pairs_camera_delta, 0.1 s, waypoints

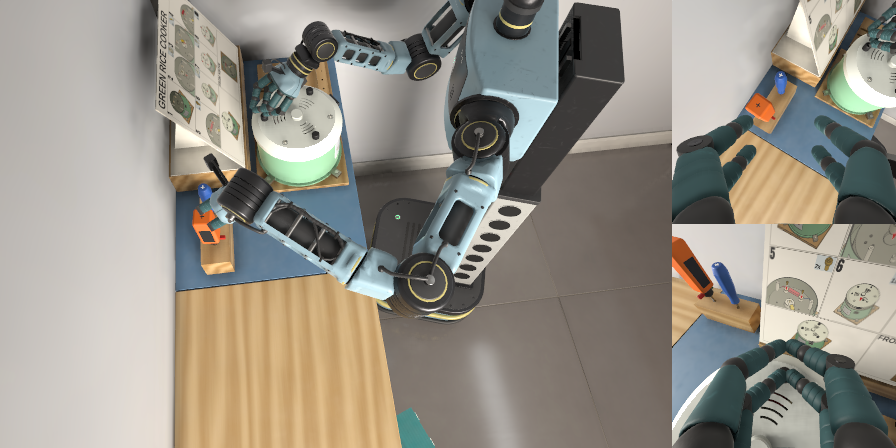R -185 -284 1219, -68 59 44, -46 -80 37, 0, tips 19 -4 131, 19 9 131, -19 9 130, -19 -4 130. L -212 -41 978, -32 1 95, 79 -54 27, 63, tips 19 39 131, 19 -40 131, -19 -39 131, -19 40 131. Base. Camera 1971, 2 -43 -90

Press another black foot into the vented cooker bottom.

R: position x=+0 y=+4 z=+9 rotation rx=+0.1 ry=+0.2 rz=-0.1 grip=+1 thumb thumb_x=+0 thumb_y=+3 thumb_z=-1 index index_x=+0 index_y=-3 index_z=-1 middle middle_x=+0 middle_y=-4 middle_z=-2 ring ring_x=+0 ring_y=+3 ring_z=-1 | L: position x=+0 y=+0 z=+0 rotation rx=-0.2 ry=+0.0 rz=-0.1 grip=-1 index index_x=+0 index_y=+0 index_z=+0 middle middle_x=+0 middle_y=+0 middle_z=+0 ring ring_x=+0 ring_y=+0 ring_z=+0 | base forward=+0 left=+0 turn_left=+0.0
